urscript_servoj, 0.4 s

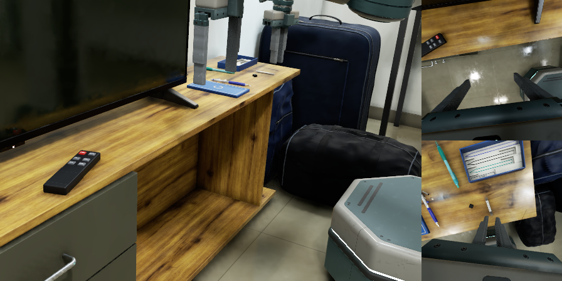R joints 83 31 -94 99 83 -84 -90, 604 -128 58, 0 0 -100, -35 -94 0, 20. L joints 48 86 -41 104 89 -98 17, 457 598 177, 0 0 -100, 0 -100 0, 128. Torso joints 443. Base. Camera -54 1576 453, 43 -82 -37, -87 -48 6
servoj([1.4466, 0.5382, -1.6321, 1.7340, 1.4424, -1.4577, -1.5736]) # right
rq_move(215) # right
servoj([0.8458, 1.4965, -0.7139, 1.8222, 1.5559, -1.7120, 0.3028]) # left
rq_move(0) # left
set_torso([0.443])
set_base([0.000, 0.000, 0.0000])

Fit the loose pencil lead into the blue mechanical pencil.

servoj([1.4532, 0.2158, -1.6272, 1.4227, 1.4670, -1.4650, -1.8979]) # right
servoj([0.8465, 1.4979, -0.7132, 1.8242, 1.5577, -1.7119, 0.3040]) # left
set_base([0.000, 0.000, -0.0001])
